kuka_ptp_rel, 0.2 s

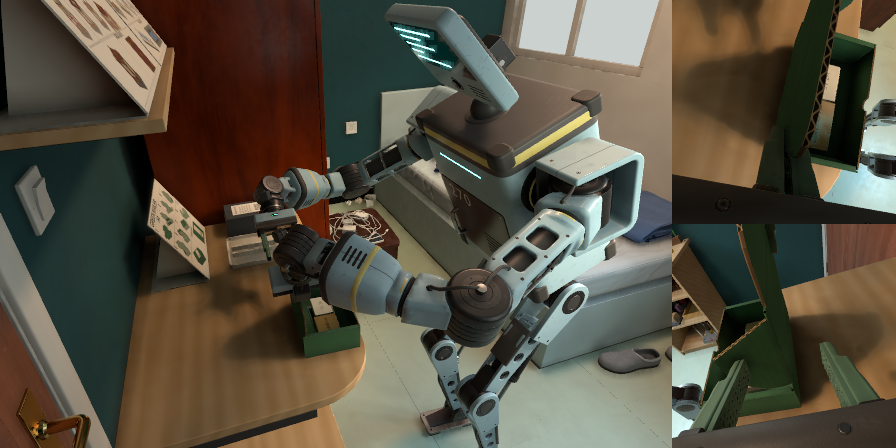R joints 69 32 -34 78 103 -78 -65, 574 -140 915, 1 88 -47, 100 -3 -3, 66. L joints 99 26 -70 77 95 -79 -46, 583 72 934, -4 -49 -87, -100 4 3, 3. Torso joints 420. Base. Camera 709 795 1517, -25 -84 -49, -95 31 -3

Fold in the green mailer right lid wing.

R: PTP_REL {A1 0.72, A2 -1.26, A3 -2.05, A4 0.48, A5 -0.67, A6 2.32, A7 1.42}
R: GRIP(58.1)
L: GRIP(0.0)
